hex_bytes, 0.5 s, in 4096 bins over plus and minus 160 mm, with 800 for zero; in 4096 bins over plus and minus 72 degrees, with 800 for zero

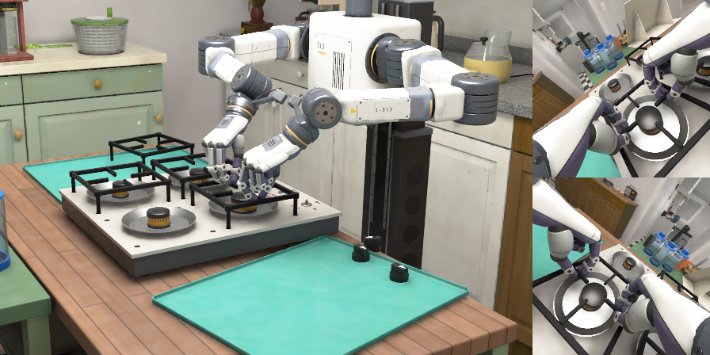R -72 516 1642, 9 99 -15, -68 -5 -73, 5, tips 15 36 124, 21 59 125, 5 55 125, -11 43 56, -22 42 51. L -10 517 1541, -10 98 15, 95 5 30, 5, tips 17 -37 124, 23 -59 125, 8 -55 125, -10 -43 56, -22 -42 51. Base. Camera 628, 0 30 95, 100 -1 0

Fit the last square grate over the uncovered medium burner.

55B7115A77FF7FF7E5B2380477480281D8648028028B18048107E28657F87F4849B7276F6C47FD8027E3B2D7ED88C8058107908007F87688018038168487FE81C836800800800
